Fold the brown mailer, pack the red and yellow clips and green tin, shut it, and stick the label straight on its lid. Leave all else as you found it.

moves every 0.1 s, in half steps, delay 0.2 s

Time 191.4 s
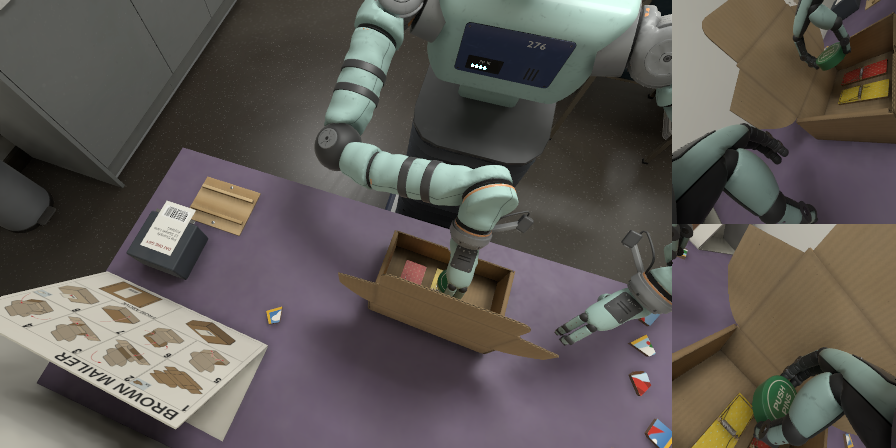C566 R553685300499600501462501407047t513509605i518568605m503569605e501659361 L602684283493600496584508554059t512497604i518425605m504425605e682667335

R515576494
R500586500
R497586503
R496564505
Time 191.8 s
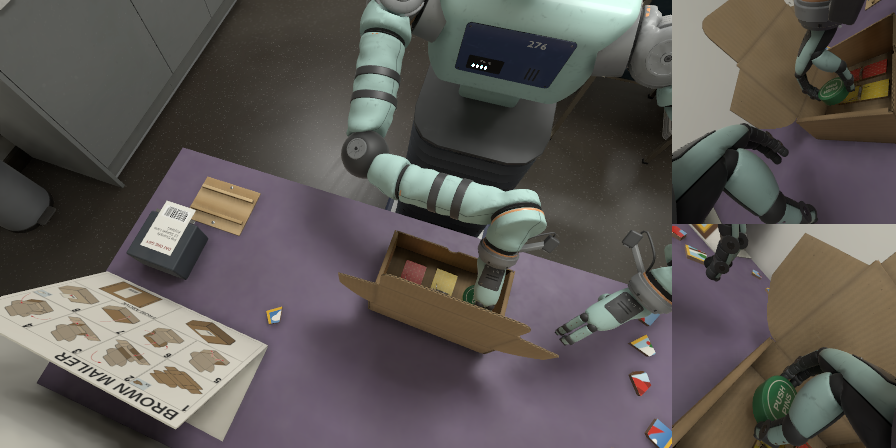C566 R564699295499600501462500407047t513509605i518568605m503569605e512665361 L602684283493600496584508554059t512497604i518425605m504425605e681667335

R497538503
R497516503
hold
hold
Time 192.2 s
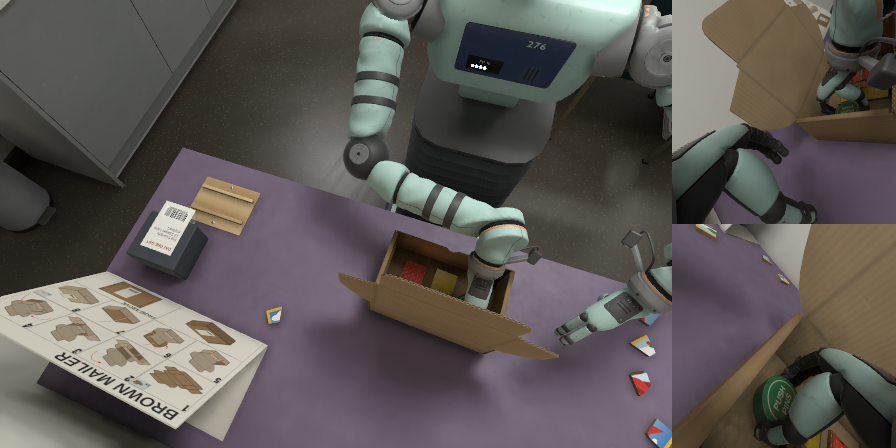C566 R564711295500600500462500407047t513509605i518568605m503569605e512669363 L602684283493600496584508554059t512497604i518425605m504425605e682667335

hold
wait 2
R497498503
hold
hold
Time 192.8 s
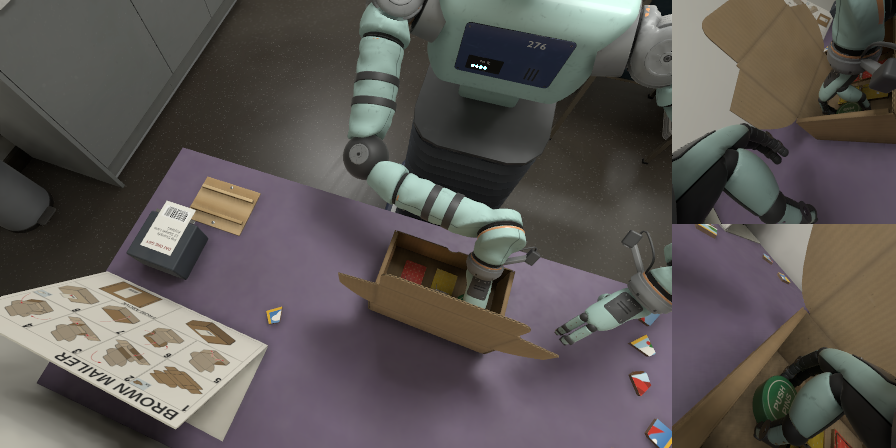C566 R563712295500600500463500407047t513509605i518568605m503569605e512669363 L602684283493600496584508554059t512497604i518425605m504425605e681667335

hold
R499494504t501507500i499496500m500497500
R499492504t501500500i500499500m500499500
Rt500499500i500501500m500501500
R499492502t500499500i500502500m500502500
